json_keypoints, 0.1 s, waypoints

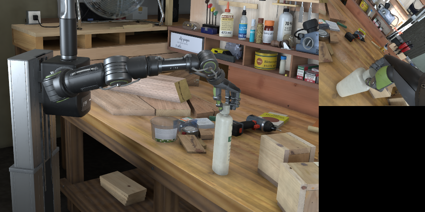R 661 -31 263, 4 2 -100, 66 75 4, 28, tips 16 33 112, 25 78 114, 7 75 114, -11 73 112, -27 72 99. Camera 701 -1643 731, -17 94 -29, 98 18 3
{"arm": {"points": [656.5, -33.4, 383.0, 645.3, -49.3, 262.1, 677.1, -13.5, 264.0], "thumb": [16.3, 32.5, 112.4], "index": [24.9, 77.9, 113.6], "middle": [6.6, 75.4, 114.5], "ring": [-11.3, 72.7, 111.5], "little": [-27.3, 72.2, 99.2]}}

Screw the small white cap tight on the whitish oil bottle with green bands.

{"arm": {"points": [655.4, -30.0, 379.7, 647.0, -38.8, 259.2, 674.3, -20.4, 260.5], "thumb": [18.2, 48.1, 106.9], "index": [23.9, 72.1, 113.7], "middle": [6.7, 66.8, 112.3], "ring": [-11.3, 72.3, 111.5], "little": [-27.4, 74.3, 99.4]}}
